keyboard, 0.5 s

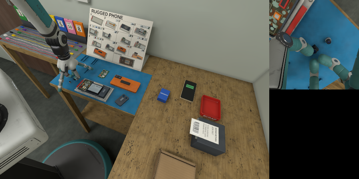R -338 584 541, 0 100 0, -80 0 60, 15, tips 0 -15 132, 113 -37 129, 9 13 133, -9 12 133, -110 -36 131. Base. Camera 604, 3 79 62, 100 -4 0

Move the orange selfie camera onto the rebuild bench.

> d42 r18 s30 e21 x5 thumb 0 2 -1 index 0 1 1 middle -1 -1 0 ring 1 -2 -1 little 1 0 1
